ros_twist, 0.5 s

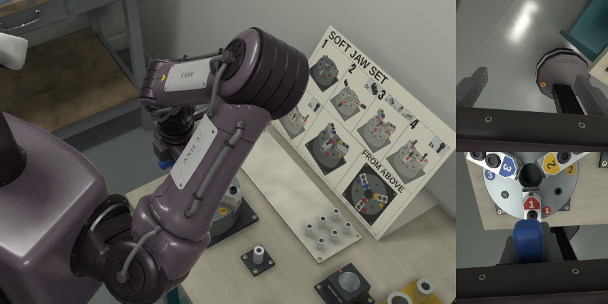R 367 -67 1043, 0 0 -100, -43 -90 0, 19. L 495 348 1213, 0 0 -100, 0 -100 0, 110. Base. Camera -191 -500 1973, 55 31 -78, 51 -86 1

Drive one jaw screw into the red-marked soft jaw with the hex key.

right_twist: {linear: {x: -0.001, y: -0.002, z: -0.001}, angular: {x: 0.00, y: 0.00, z: -2.20}}
right_gripper: {position: 0.000}
left_twist: {linear: {x: 0.001, y: -0.001, z: 0.000}, angular: {x: 0.00, y: 0.00, z: 0.00}}
left_gripper: {position: 0.110}
cmd_vel: {linear: {x: 0.000, y: 0.000}, angular: {z: 0.000}}
